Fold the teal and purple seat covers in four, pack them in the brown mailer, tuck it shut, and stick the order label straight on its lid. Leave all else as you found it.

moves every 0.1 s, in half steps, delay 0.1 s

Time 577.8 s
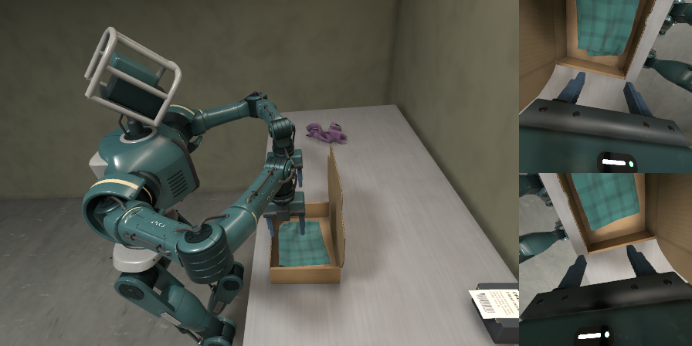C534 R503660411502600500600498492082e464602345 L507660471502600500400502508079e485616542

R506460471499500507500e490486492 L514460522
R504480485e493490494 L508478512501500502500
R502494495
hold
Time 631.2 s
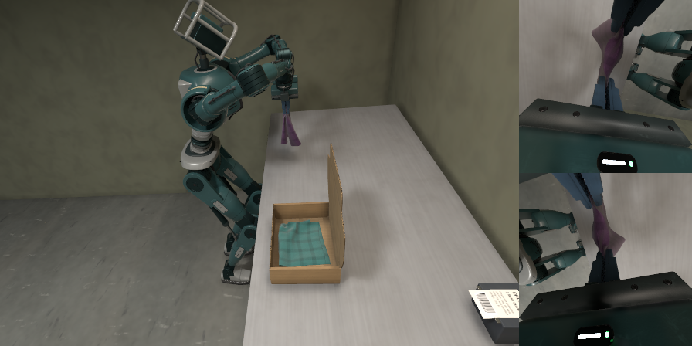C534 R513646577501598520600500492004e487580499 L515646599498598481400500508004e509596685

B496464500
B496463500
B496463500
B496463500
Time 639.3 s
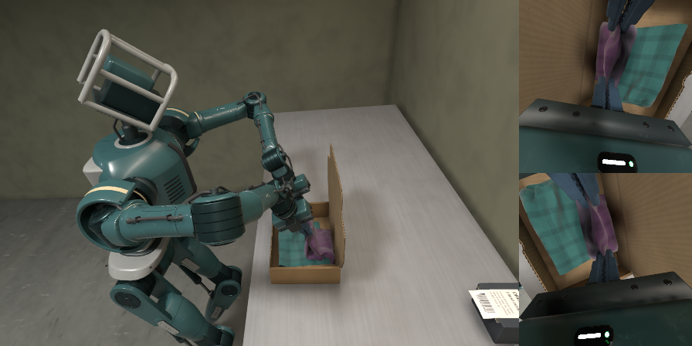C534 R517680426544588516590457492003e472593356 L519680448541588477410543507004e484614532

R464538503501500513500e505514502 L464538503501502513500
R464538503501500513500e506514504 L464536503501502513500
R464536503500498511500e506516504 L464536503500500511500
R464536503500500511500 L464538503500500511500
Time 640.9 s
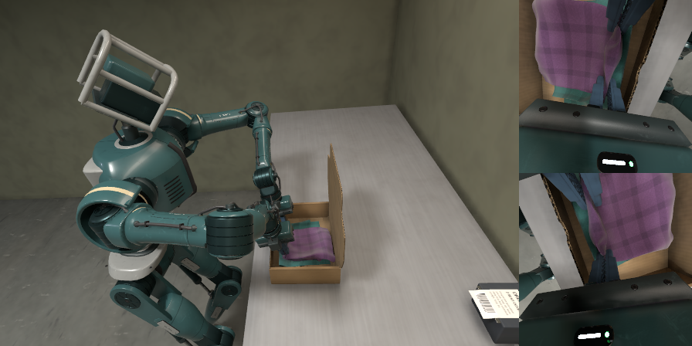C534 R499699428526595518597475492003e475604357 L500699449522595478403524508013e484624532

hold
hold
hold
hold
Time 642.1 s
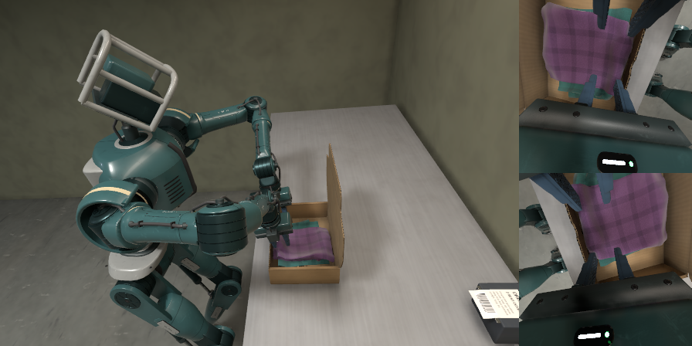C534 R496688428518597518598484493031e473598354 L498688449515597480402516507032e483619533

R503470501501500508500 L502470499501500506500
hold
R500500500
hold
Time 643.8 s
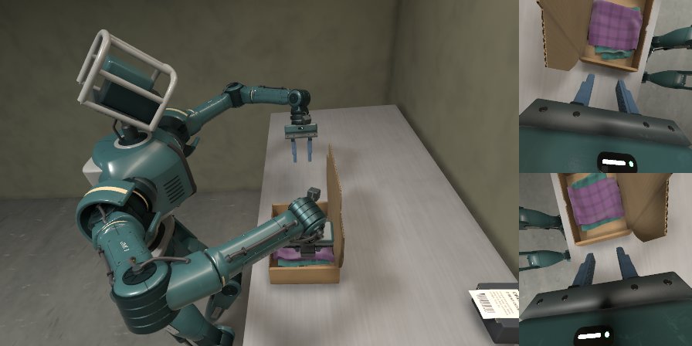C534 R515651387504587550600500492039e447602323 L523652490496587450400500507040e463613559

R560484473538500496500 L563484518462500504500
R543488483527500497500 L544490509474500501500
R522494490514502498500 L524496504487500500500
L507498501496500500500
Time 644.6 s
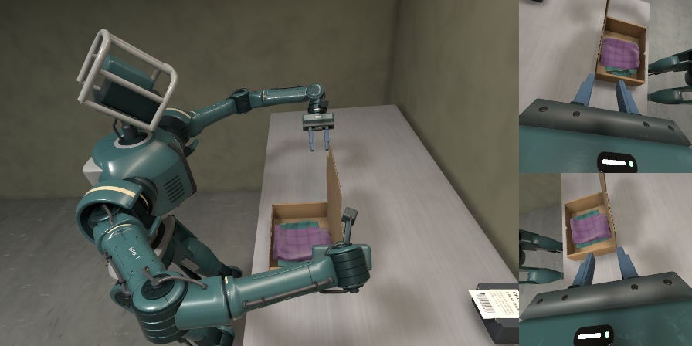C534 R529646380507567574600499492039e451609324 L538647496494567426400500508040e469618554

R439520541460498503500 L432518472540500497500e473468523
R429528552452500504500 L421526461547500496500
R434542567455500503500e505454515 L423540443546498495500
R442554581462500500500e525458530 L430552429539498493500
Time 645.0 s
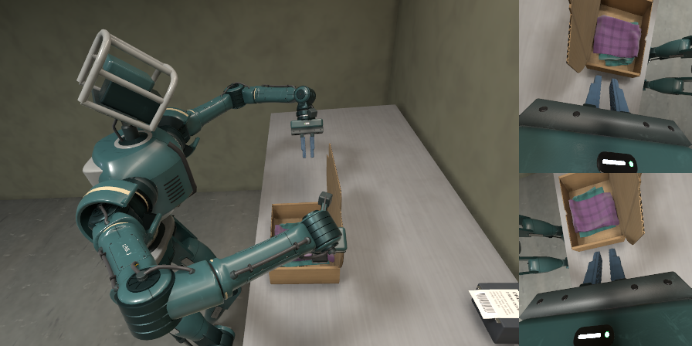C534 R515652390504587549600499493007e448600325 L522652488497587451400500507008e464611558

R453564590471500498500e541470543 L440562417527500492500
R462568594479500497500e553478555 L447568412518500492500
R466570595483500497500 L450570410516500493500
R466570595483502497500 L453570411516500493500
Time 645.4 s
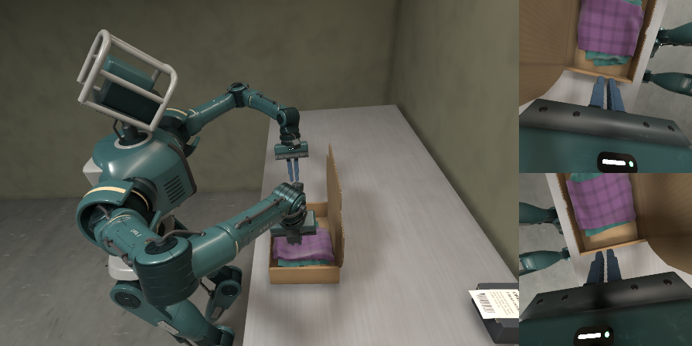C534 R506665406506595531600496493007e456595332 L511665472502595469400504506007e470611553

R471572581485502496500 L462572425513498494500
R477576565488500497500e553504577 L466574441509498496500e540518438
R485574544e541518561 L477574460505500498500e526522451
R493572523497500499500e528528538 L489570476504502498500
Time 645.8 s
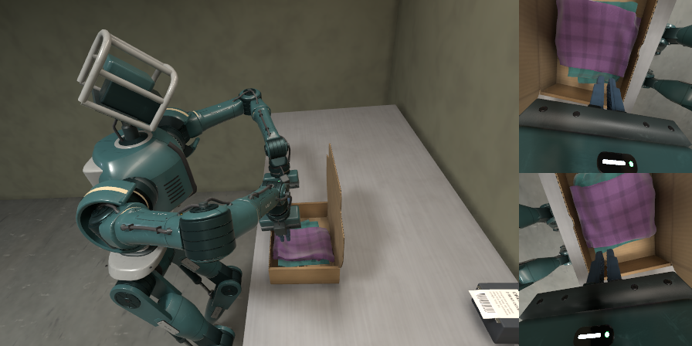C534 R499683425509598519599492494007e471595353 L501683455507598480401508506007e482615536

R498566510e520532524 L495566489
R498562505 L498562495
R500554504 L499554498
R499546503e510534508 L498544496
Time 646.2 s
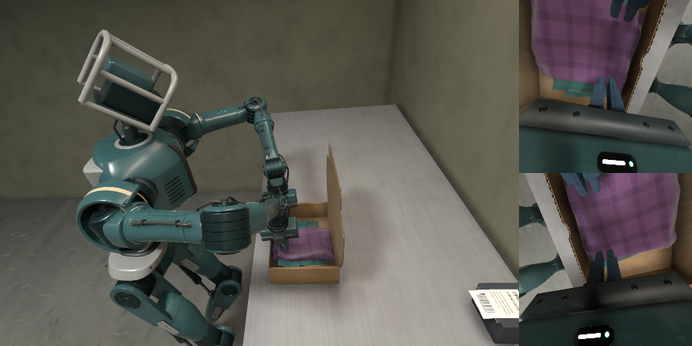C534 R498697428509598518599492493007e475603358 L500697452507598481401508507007e483622533

R500526500e505524502 L499526498
Re501512497 L500508500
L500500500
hold
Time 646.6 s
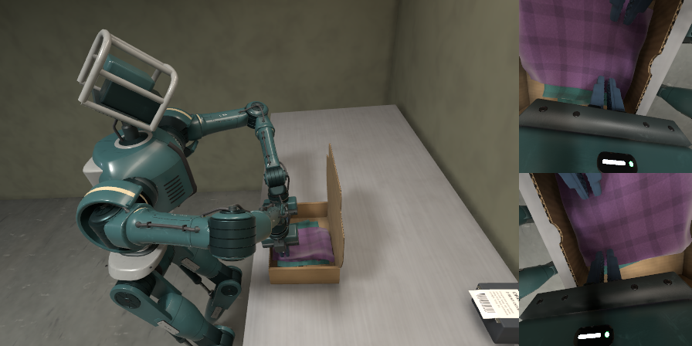C534 R498702428510598518599492493007e476606358 L500702452507598481401508507007e483624532

R500500500
L500500500
R500502500
L500502500
R500502500
R501502502 L500502500
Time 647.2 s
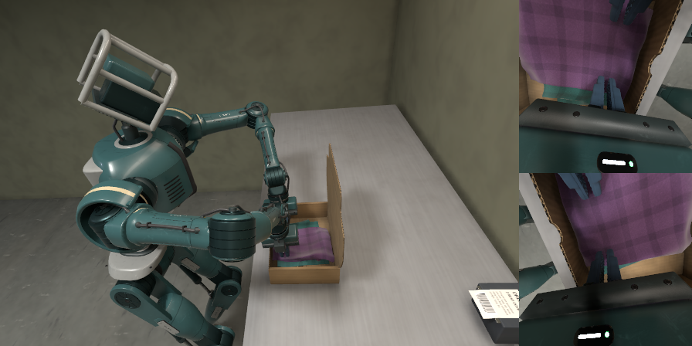C534 R498702428510598518599492493007e476606358 L500702452507598481401508507007e483624532

L500502500
hold
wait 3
R500502500
L502502499
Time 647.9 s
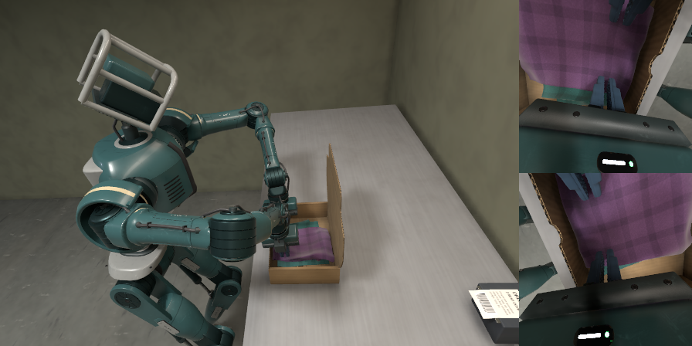C534 R498702428509598518599492493007e476607358 L500702452507598481401508507007e483624532

R500502500
R500502500 L499502498
hold
hold
hold
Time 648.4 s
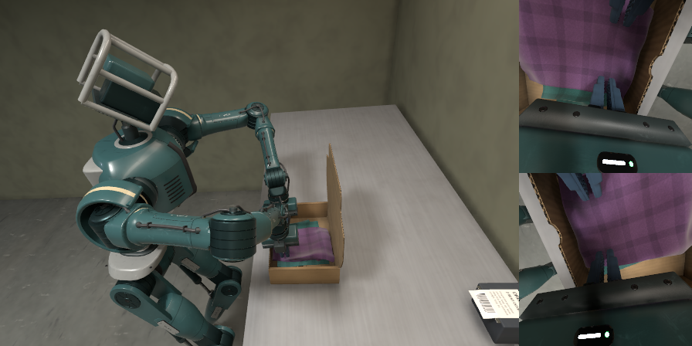C534 R498703428509598518599492493007e476607358 L500703452507598481401508507007e484624531

hold
hold
R500502500 L500502500
hold
hold
R501502502
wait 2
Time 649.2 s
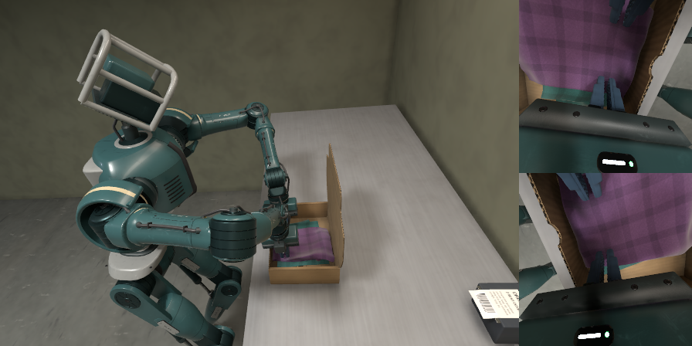C534 R498703428509598518599492493007e476607358 L500703452507598481401508507007e484624531

R502500499
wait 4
R500502500 L500502500
hold
R500502500
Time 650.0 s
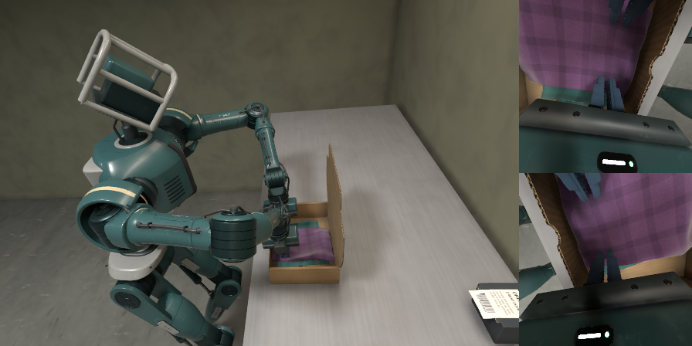C534 R498703428509598518599492493007e476607358 L500703452507598481401508507007e484624531

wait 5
R500502500
hold
hold
R500502500
hold
hold
hold
hold
R506500499499502498500 L506502499
R513498500499504498500 L513504499499502498500
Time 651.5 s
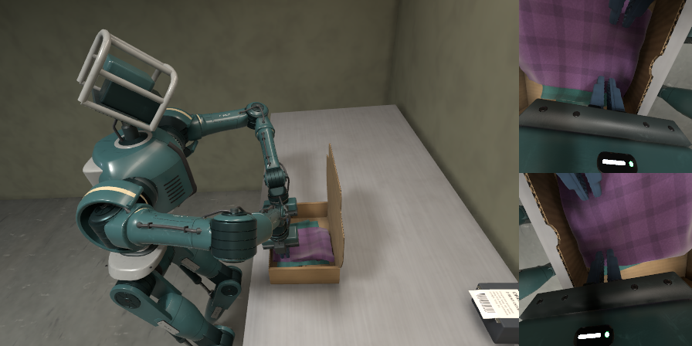C534 R498704428510598518599491493007e476608358 L500703452507598481401508507007e484624531

R515498500 L514504498
R515500500 L515500500
R514502498 L515500500
R514504498 L515502500
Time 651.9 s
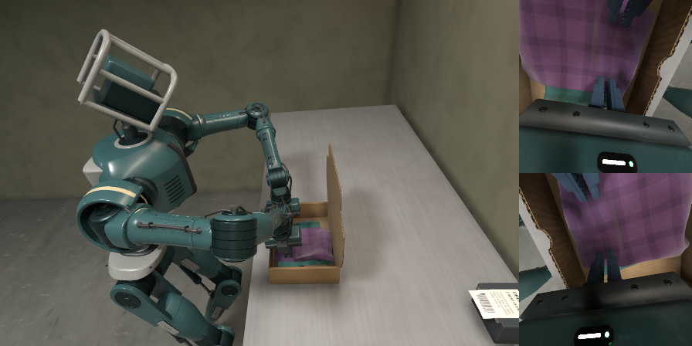C534 R501704428511598518599491492007e476608359 L503703451507598480401509508007e484625531

L511502500
R504500500
hold
hold
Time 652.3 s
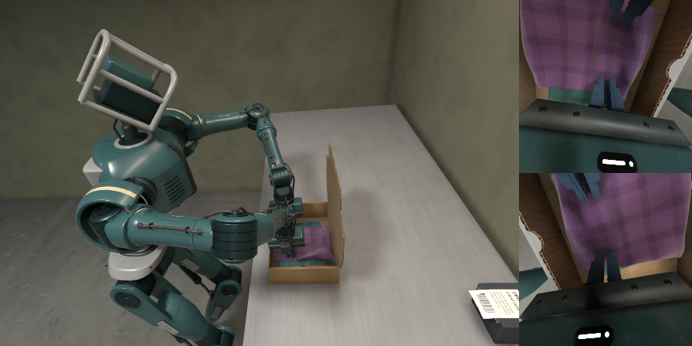C534 R503704428510598518599491492007e477609359 L505703451507598480401509508007e484625531

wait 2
R500498500 L500498500
R500478500 L502478499
R501454497 L502456499
R501434497503498501500 L502438499
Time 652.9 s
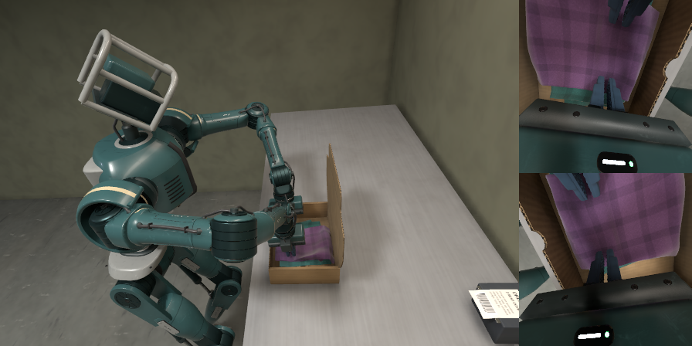C534 R503701428511598518599491492007e476608358 L505700451507598480401509508007e484624531

R501432497e485464482 L504434498
R502456499e491470495 L502458499
R500486500e497490499 L500486500
hold
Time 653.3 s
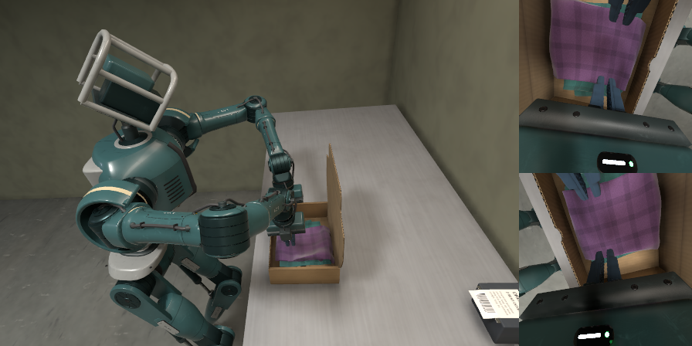C534 R503689428510598519599491492007e474600355 L505689451508598480401509508007e484618532

hold
R505472478497500503533 L507474521502498504533
R509442452494500507500 L514444546503498507500
R510422436497500508500 L520422563504498509500
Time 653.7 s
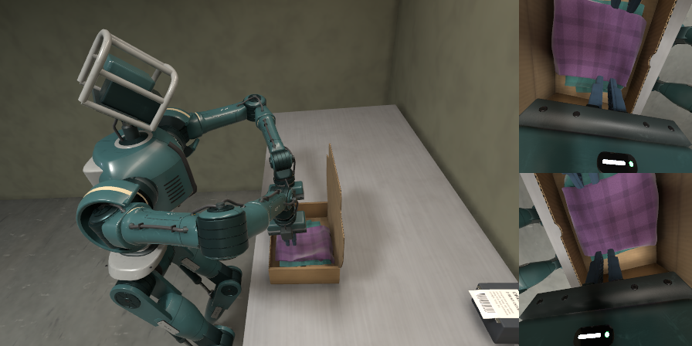C534 R504685424508598518599493493014e473600354 L507685454506598481401507507015e483617534

R511418427500500509500 L522418572503500512500e471460546
R515418421506500508500 L526418576495500509500
R515424416513500505500e443492432 L530426581485500507500
R519428410522500501500e433504425 L533430586478500505500
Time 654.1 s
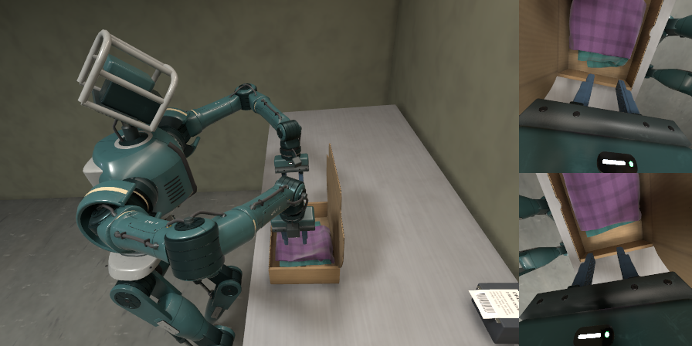C534 R507667408503598520600499493040e463595341 L512668470499598479400501507040e476610544

R523436410529500500500e432520428 L534436585471500504500
R537444413537500499500e446534443 L549444579465500505500
R553452423542500496500e466536463 L566454567458500504500
R574464440548500496500 L581466549452500504500
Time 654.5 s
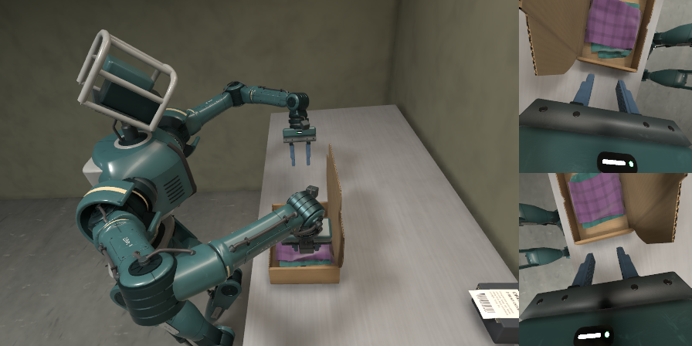C534 R514653389503590544600500492040e449599326 L521654488496590456400500507040e465610557

R588476458553498496500 L592478528449500503500
R585494488544500495500 L582496498455500503500
R570508514533500496500 L567510474466498502500
R542520534519500498500 L537522461481498502500
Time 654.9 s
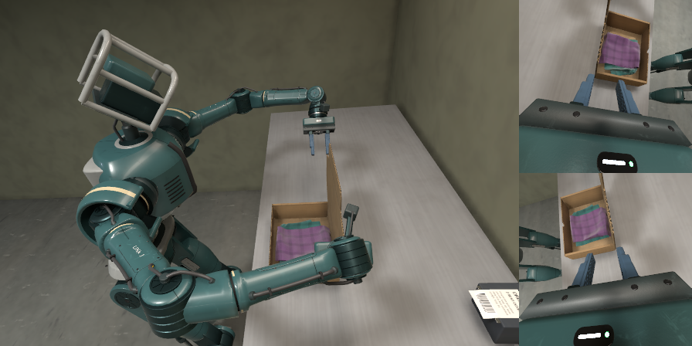C534 R532649383505569572600500493040e453609326 L539650492494568427400500507040e469617554

R520532544 L512530455
R507536545 L499534454499500498500e508508490
R502536543 L496536458
R502532539 L497532464
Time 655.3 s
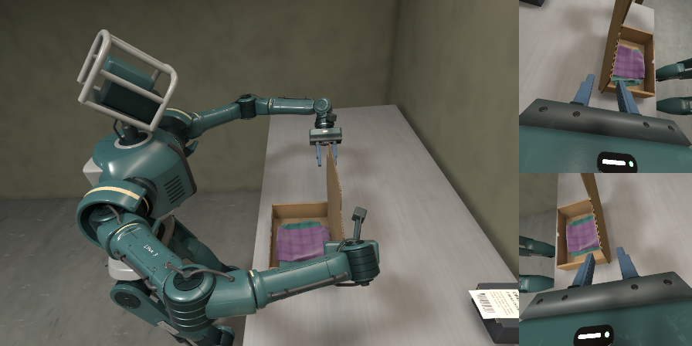C534 R536656391505565576600500493040e460614331 L542656482494564423400500507040e474621548

R503526531 L496528467
R502516519 L498516481
L499504494
R500500500502500499500
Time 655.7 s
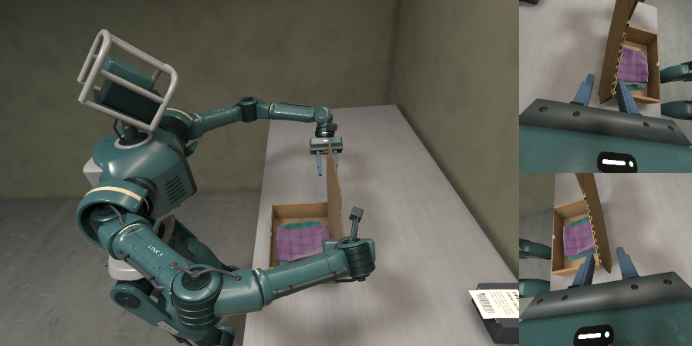C534 R536661397505565576600500493040e461617333 L542661477495564423400500507040e475624546

hold
hold
R500498500500500500496 L500500500500500500496
hold
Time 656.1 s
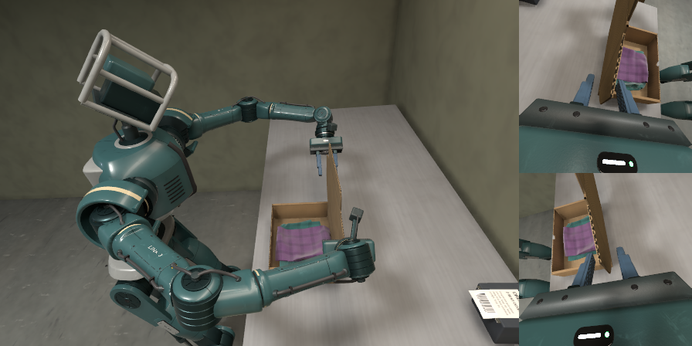C534 R536660397506564576600500493040e461617333 L542661477495564423400500507040e475624546

R500500500500500500496 L500500500500500500496
R500500500500500500496 L500500500500500500496
R500500500500500500496 L500500500500500500496
R500500500500500500496 L500500500500500500496
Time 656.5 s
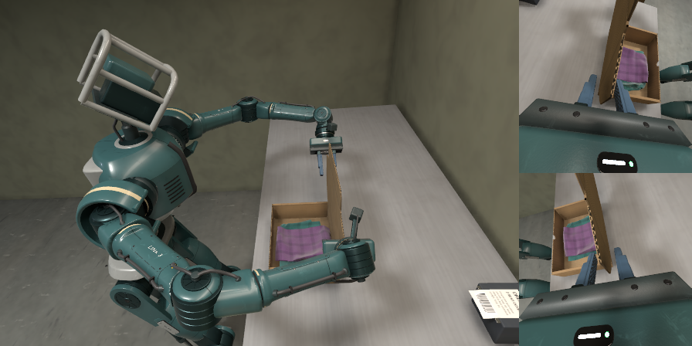C534 R536660397506564576600500493030e461617333 L542661477495564423400500507031e475624546

R500500500500500500496 L500500500500500500496
R500500500500500500496 L500500500500500500496
R500500500500500500496 L500500500500500500496
R500500500500500500496 L500500500500500500496
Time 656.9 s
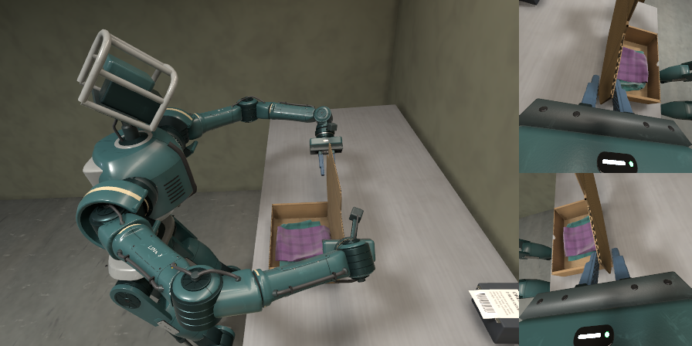C534 R536660397506564576600500493022e461617333 L542661477495564423400500507023e475624546

R500500500500500500496 L500500500500500500496
R500500500500500500496 L500500500500500500496
R500500500500500500496 L500500500500500500496
R500500500500500500496 L500500500500500500496
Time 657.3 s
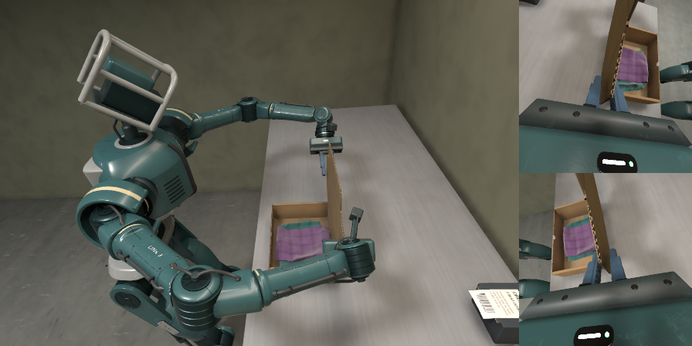C534 R536660397506564576600500493014e461617333 L542661477495564423400500507015e475624546

R500500500500500500496 L500500500500500500496
R500500500500500500497 L500500500500500500497
R500500500500500500497 L500500500500500500497
hold
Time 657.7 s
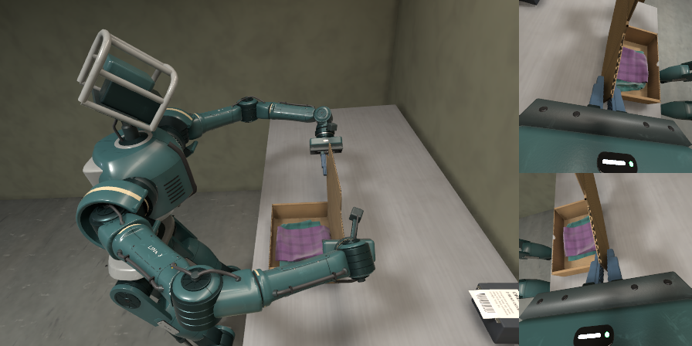C534 R536660397506564576600500493004e461617333 L542661477495564423400500507005e475624546

R500500500500500500497 L500500500500500500497
hold
hold
R500500500500500500505
